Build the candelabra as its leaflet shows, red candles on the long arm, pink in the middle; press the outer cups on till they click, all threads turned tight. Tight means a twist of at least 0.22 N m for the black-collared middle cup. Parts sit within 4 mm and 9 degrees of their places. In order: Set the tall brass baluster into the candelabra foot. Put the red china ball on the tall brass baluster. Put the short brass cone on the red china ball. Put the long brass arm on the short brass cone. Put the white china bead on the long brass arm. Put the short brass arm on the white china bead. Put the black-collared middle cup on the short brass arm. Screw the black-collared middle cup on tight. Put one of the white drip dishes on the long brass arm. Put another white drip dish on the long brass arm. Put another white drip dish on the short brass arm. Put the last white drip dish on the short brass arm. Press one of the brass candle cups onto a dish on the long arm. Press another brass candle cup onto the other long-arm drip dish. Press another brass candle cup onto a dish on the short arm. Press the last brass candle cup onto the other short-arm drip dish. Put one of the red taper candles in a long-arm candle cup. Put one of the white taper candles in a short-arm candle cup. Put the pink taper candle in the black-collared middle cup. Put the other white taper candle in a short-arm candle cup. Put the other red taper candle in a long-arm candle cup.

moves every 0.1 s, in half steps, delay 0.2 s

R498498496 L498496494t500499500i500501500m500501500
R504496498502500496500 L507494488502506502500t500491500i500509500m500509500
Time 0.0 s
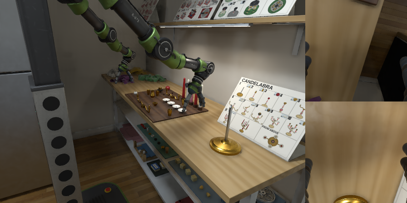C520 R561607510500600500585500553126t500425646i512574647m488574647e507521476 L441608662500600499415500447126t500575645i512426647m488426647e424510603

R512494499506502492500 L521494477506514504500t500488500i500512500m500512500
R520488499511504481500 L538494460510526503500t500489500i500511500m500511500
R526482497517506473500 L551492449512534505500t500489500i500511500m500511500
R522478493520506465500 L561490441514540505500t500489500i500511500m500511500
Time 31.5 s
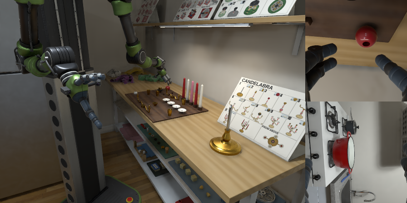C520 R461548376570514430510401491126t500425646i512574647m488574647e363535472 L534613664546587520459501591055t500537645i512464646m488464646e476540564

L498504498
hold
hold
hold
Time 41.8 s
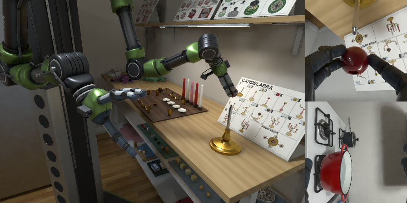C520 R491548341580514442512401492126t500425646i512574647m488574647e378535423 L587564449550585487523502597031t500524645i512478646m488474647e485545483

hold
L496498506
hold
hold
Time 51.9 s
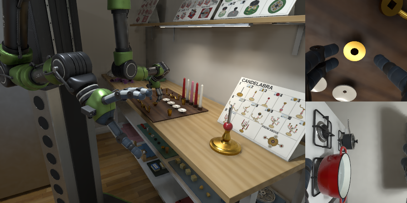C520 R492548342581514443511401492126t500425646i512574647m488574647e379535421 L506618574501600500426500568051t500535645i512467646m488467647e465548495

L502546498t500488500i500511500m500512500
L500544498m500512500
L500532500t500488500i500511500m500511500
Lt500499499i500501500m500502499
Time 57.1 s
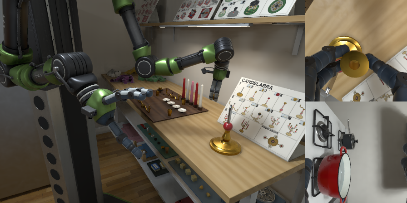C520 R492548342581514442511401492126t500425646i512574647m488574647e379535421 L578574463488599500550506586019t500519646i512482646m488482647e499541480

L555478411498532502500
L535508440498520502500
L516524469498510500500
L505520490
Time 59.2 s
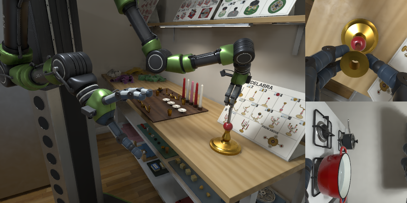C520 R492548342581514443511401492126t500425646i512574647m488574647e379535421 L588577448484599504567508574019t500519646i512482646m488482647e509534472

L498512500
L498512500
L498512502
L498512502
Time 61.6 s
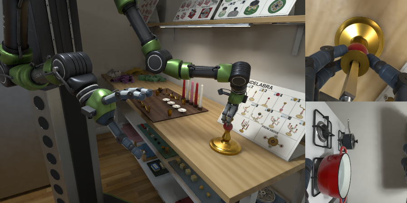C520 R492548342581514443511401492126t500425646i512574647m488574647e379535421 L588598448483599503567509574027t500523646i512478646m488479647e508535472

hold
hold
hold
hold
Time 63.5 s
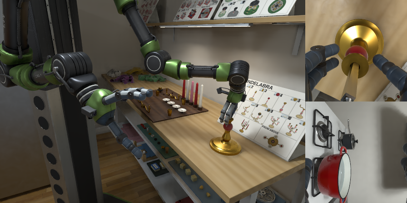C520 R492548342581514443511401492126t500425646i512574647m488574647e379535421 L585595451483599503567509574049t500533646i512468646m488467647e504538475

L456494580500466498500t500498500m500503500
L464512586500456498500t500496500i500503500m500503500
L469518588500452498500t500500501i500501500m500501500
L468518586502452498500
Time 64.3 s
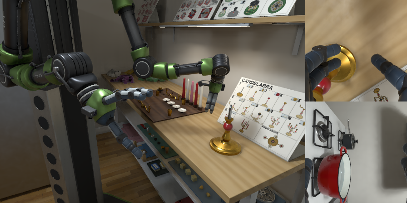C520 R492548342581514443511401492126t500425646i512574647m488574647e379535421 L572595477486599496531508595043t500531646i512470646m488471646e490544487

L464520584502452498500
L462520584504452498500
L458520584504450498500
L454518583504450498500
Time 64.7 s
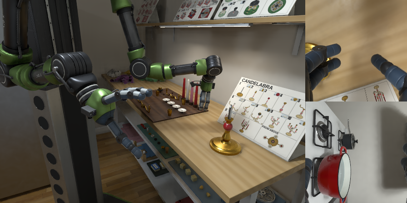C520 R492548342581514443511401492126t500425646i512574647m488574647e379535421 L566598492489599493503507600044t500531645i512470646m488470646e485546491

L450518583504452498500
L444518581504452498500
L440520579504452498500
L434520580504452498500
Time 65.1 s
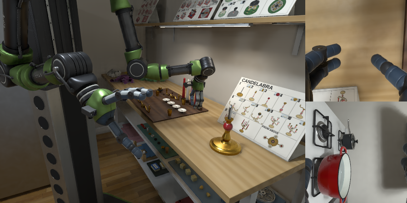C520 R492548342581514443511401492126t500425646i512574647m488574647e379535421 L559602506493599493474505596044t500531645i512470646m488470646e480547494

L430520578504452498500
L424520578504452496500
L418518578504452496500
L412518577504452498500
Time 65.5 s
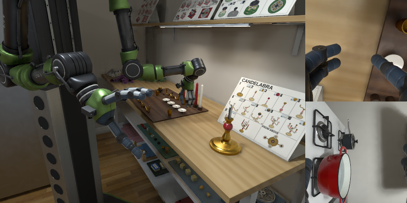C520 R492548342581514443511401492126t500425646i512574647m488574647e379535421 L548605520497600493448505585044t500531645i512470646m488470646e472548495

L408518575504452500500
L404520571504452500500
L401520569504452502500
L399520567504450502500
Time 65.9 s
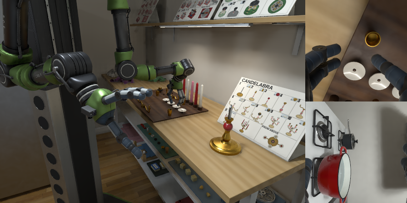C520 R492548342581514443511401492126t500425646i512574647m488574647e379535421 L533609533500600494426504567044t500531645i512470646m488470646e464548494

L399518565504452504500
L399518567504452504500
L397518567504452504500
L395520570504452504500
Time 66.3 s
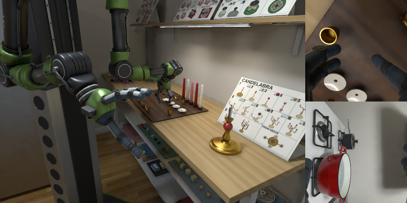C520 R492548342581514443511401492126t500425646i512574647m488574647e379535421 L516612545501600496410503543044t500531645i512470646m488470646e460548491

L395520570504452502500
L397518569504452502500
L403518567504454504500
L417514556504460504500
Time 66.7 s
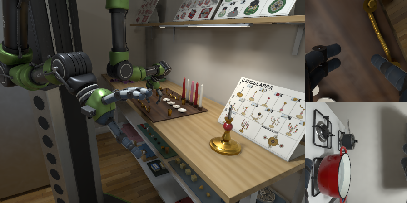C520 R492548342581514443511401492126t500425646i512574647m488574647e379535421 L499616557501600497401502516044t500531645i512470646m488470646e461548489

L436512543504470504500
L461506526
L483502513502492502500
L494500504
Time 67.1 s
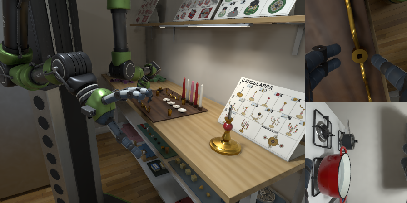C520 R492548342581514443511401492126t500425646i512574647m488574647e379535421 L485618566501600499400500493044t500531645i512470646m488470646e464548492

hold
hold
hold
hold
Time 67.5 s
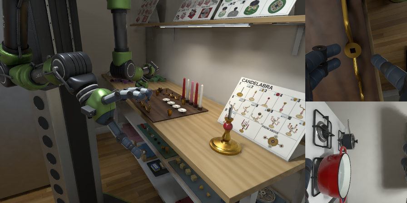C520 R492548342581514443511401492126t500425646i512574647m488574647e379535421 L484618567500600500400500491044t500531645i512470646m488470646e464548492

hold
L500500498
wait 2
L500502500
L502506500
L502510500
L502512498
L502514498
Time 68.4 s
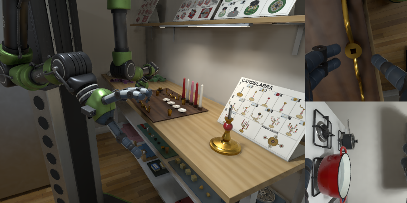C520 R492548342581514443511401492126t500425646i512574647m488574647e379535421 L484619567500600500400500491044t500531645i512470646m488470646e464548493

L502514500
L502514500
L502512500500498500500
L502512500
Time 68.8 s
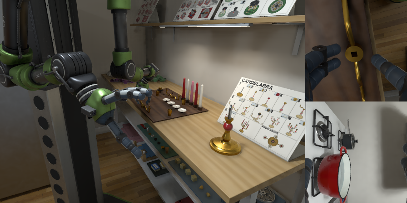C520 R492548342581514443511401492126t500425646i512574647m488574647e379535421 L485622567500600500400500491044t500531645i512470646m488470646e464548493

L502512500
L502514500
L502514500
L500512500
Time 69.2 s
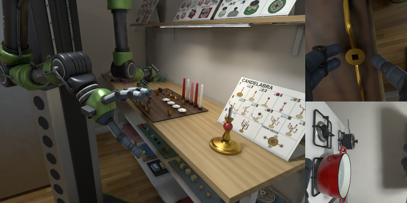C520 R492548342581514443511401492126t500425646i512574647m488574647e379535421 L485624567500600500400500490044t500531645i512470646m488470646e465548494

L500510498
L498508498
L500508498
L500508500
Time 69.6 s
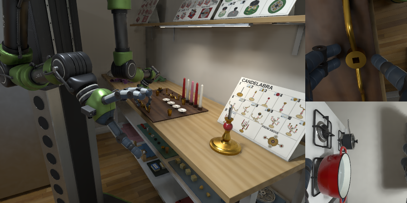C520 R492548342581514443511401492126t500425646i512574647m488574647e379535421 L485626567500600500400500490044t500531645i512470646m488470646e465548494

L500508500
L500500500
hold
hold
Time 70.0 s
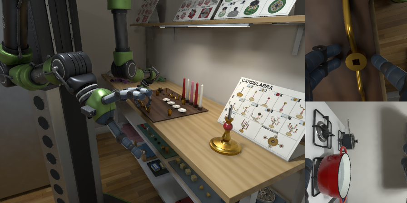C520 R492548342581514443511401492126t500425646i512574647m488574647e379535421 L486627567500600500400500490044t500531645i512470646m488470646e465548495

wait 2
L498500498
Lt500499500i500501500m500501500
L498498498t500490500i500509500m500510500
L496496500t500488500i500511500m500512500
Lt500488500i500511500m500512500
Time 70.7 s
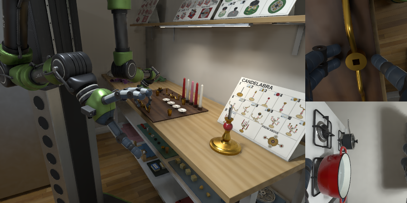C520 R492548342581514443511401492126t500425646i512574647m488574647e379535421 L485627567500600500400500490043t500530645i512471646m488470646e465548494

Lt500494498i500504499m500504499
Lt500486494i500509497m500511496
Lt500478490i500515494m500518493
Lt500478490i500516494m500520492
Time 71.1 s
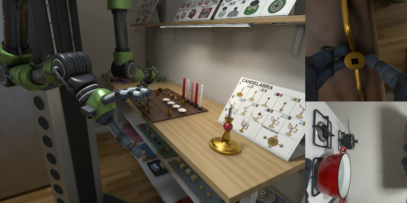C520 R492548342581514443511401492126t500425646i512574647m488574647e379535421 L485627567500600500400500490023t500520645i512481646m488479647e465548494

Lt500482493i500514496m500518494
Lt500486495i500511497m500516495
hold
hold
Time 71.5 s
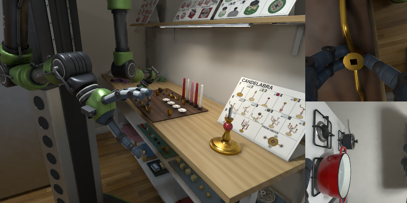C520 R492548342581514443511401492126t500425646i512574647m488574647e379535421 L485627567500600500400500490020t500518644i512482645m488479646e465548494

Li500510496
L500490498
L500480498
L498470498
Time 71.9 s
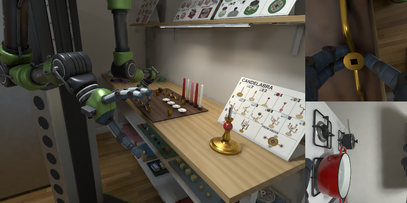C520 R492548342581514443511401492126t500425646i512574647m488574647e379535421 L485627567500600500400500490020t500518644i512483646m488479647e465548494

L498468498
L498472500m500516494
Lt500483493i500512495m500518493
Lt500480491i500514494m500520492
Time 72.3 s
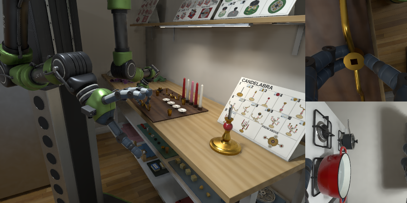C520 R492548342581514443511401492126t500425646i512574647m488574647e379535421 L485622567500600500400500490020t500518644i512483645m488479647e464548493

Lt500479491i500515494m500521492
Lt500479490
Li500515494
L504494496500502498500
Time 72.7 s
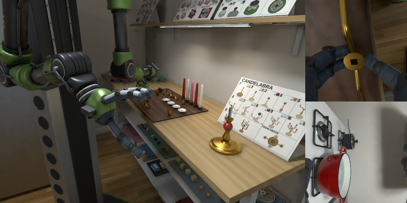C520 R492548342581514443511401492126t500425646i512574647m488574647e379535421 L485621567500600500400500490020t500518644i512483645m488480646e464548493

L519488489500508498500
L539482478500518498500
L566472464502530500500
L586464453502540500500
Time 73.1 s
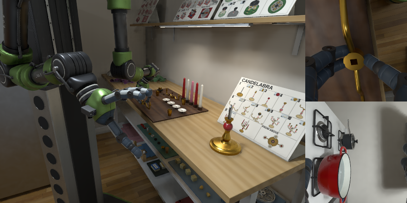C520 R492548342581514443511401492126t500425646i512574647m488574647e379535421 L487620566500600500400500493020t500518644i512483645m488479646e464548492

L597458445500544500500
L601458443500546498500
L601458445502548496500
L597460447502548494500t500480491m500522491
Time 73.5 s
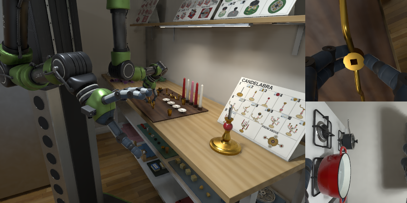C520 R492548342581514442511401492126t500425646i512574647m488574647e379535421 L501615558500600501401500515020t500518644i512483645m488479646e462548491

L595460447502548494500
L595460447502548494500
L599458447502548496500
L599458445502548496500
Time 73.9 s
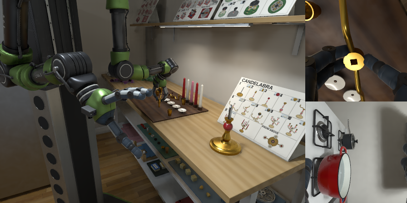C520 R492548342581514442511401492126t500425646i512574647m488574647e379535421 L518608549502600502409501542020t500518644i512483645m488480646e462548492

L601456445502548496500
L603456443500550498500
L607454442500550500500
L607454440500548502500
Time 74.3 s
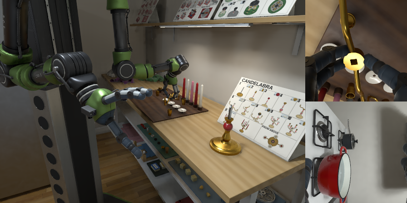C520 R492548342581514442511401492126t500425646i512574647m488574647e379535421 L535601540505600502425502566020t500518644i512483645m488480646e467548495

L607452438498548502500
L601452437498548504500
L593452435498548502500
L581454436498548502500
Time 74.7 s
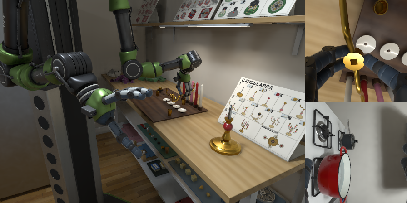C520 R492548342581514443511401492126t500425646i512574647m488574647e379535421 L554594530503600501447501585020t500518644i512483645m488480646e479547497

L571454434498548500500
L563454437500548498500
L555454435500548498500
L549456435500548498500
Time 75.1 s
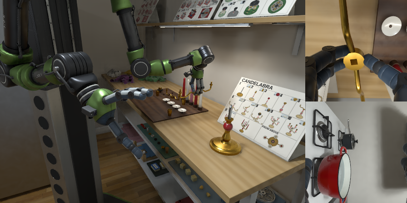C520 R492548342581514443511401492126t500425646i512574647m488574647e379535421 L568586519502600500474501596020t500518644i512483645m488480646e488545495

L543456434498548498500
L538456432498548498500
L534454432498548498500
L529454432500548500500
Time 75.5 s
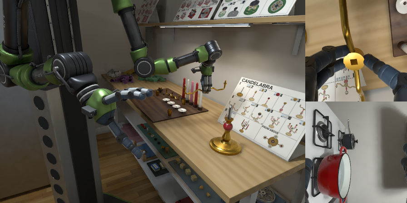C520 R492548342581514443511401492126t500425646i512574647m488574647e379535421 L577579507502600499502501600020t500518644i512483645m488480646e492544493

L524454431500548500500
L518456429500548498500
L514456429498548498500
L510456429498548498500
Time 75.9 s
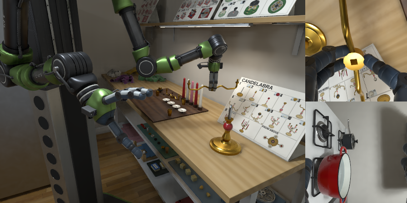C520 R492548342581514442511401492126t500425646i512574647m488574647e379535421 L583572496501600498530501595020t500518644i512483645m488480646e495543490

L508454429498548500500
L506456428500548500500t500480492m500523490
L502456428500548500500
L500456426498548498500
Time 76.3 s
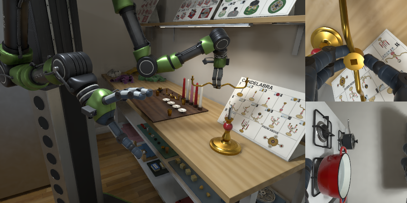C520 R492548342581514443511401492126t500425646i512574647m488574647e379535421 L585565483501600497556502583020t500518644i512483645m488480646e497542487

L500456426498548500500
L500456428498548500500
L500456428498548500500
L500460428498548500500
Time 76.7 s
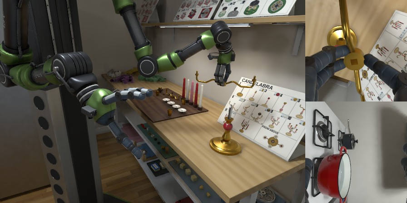C520 R492548342581514443511401492126t500425646i512574647m488574647e379535421 L585558471500600497577502564020t500518644i512483645m488480646e499541483

L500468428498548498500
L500484428500548500500
L500508428500548500500
L501538434500544500500
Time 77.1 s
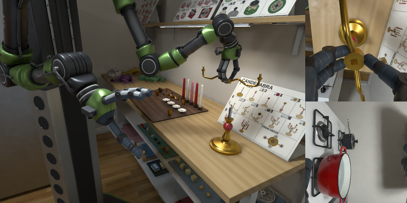C520 R492548342581514443511401492126t500425646i512574647m488574647e379535421 L586552458499600497592502539020t500518644i512483645m488480646e501540480

L499572448498534500500
L498594466498524500500
L497590482
L498570494
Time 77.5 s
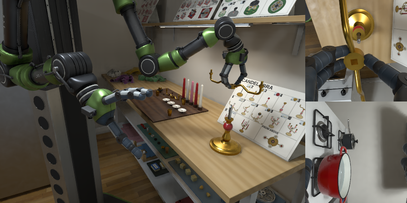C520 R492548342581514443511401492126t500425646i512574647m488574647e379535421 L586560447498600497599503516020t500518644i512483645m488480646e498541479

L498538500
L498516502
hold
L496498500
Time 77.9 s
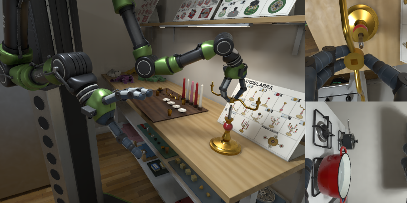C520 R492548342581514443511401492126t500425646i512574647m488574647e379535421 L586571446498600497599503512020t500518644i512483645m488480646e495542480

hold
hold
hold
hold
